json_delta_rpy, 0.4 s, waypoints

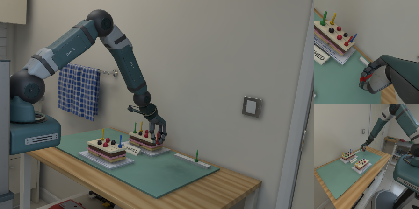R 638 -99 127, 0 -6 -100, 99 -12 1, 12, tips 15 33 124, 24 60 126, 7 59 126. Base. Camera -469 -996 572, 76 63 -19, 65 -75 10

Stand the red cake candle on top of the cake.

{"arm": {"position": {"x": -131.6, "y": 91.8, "z": 25.7}, "rotation": {"roll": -0.1, "pitch": 0.7, "yaw": 8.5}, "grip": 0.00, "thumb": {"thumb_x": 0.2, "thumb_y": 3.0, "thumb_z": -0.5}, "index": {"index_x": -0.3, "index_y": -1.5, "index_z": -0.2}, "middle": {"middle_x": -0.1, "middle_y": -1.8, "middle_z": -0.7}}}
